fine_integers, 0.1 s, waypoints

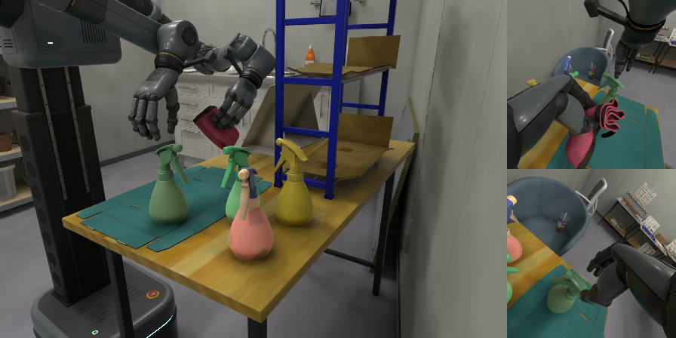R 510 -41 228, -1 0 -100, 17 -99 -1, 40, tips 17 19 124, 26 75 125, 6 75 125, -15 75 121. L 508 143 219, -43 -47 -77, -74 67 0, 6, tips 11 -27 123, 23 -47 124, 6 -51 126, -12 -45 119. Base. Camera 1148 -535 413, -58 75 -34, 79 61 -1
51013,-4122,22840,-31244,-2695,141,3950,1721,1892,12380,2605,7458,12475,560,7528,12508,-1509,7488,12084,50791,14275,21913,10105,-22671,3597,563,1066,-2692,12279,2350,-4737,12389,560,-5072,12635,-1245,-4535,11934,0,0,0

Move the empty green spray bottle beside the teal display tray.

51119,-4395,23062,-31025,-2949,430,4146,1717,1649,12380,2594,7712,12473,560,7781,12506,-1514,7745,12085,50759,14304,21856,10101,-22680,3657,0,2079,-6223,10828,2159,-2738,11404,560,-3685,11819,-1181,-4396,11866,1,1,6
